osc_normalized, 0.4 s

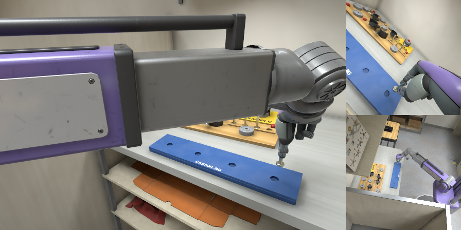R 625 -365 95, 0 0 -100, 99 15 0, 0, tips 16 42 122, 16 60 122, 7 34 75, -8 29 65, -17 31 58. Base. Camera 167 -401 365, 74 55 -39, 57 -82 -7

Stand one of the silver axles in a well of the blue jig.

[-0.018, -0.004, -0.026, 0.000, 0.000, 0.000, 1.00, 0.000, 0.000, 0.000, 0.000, 0.000, 0.000, 0.000, 0.000, 0.000, 0.000, 0.000, 0.000, 0.000, 0.000, 0.000, 0.000, 0.000, 0.000]
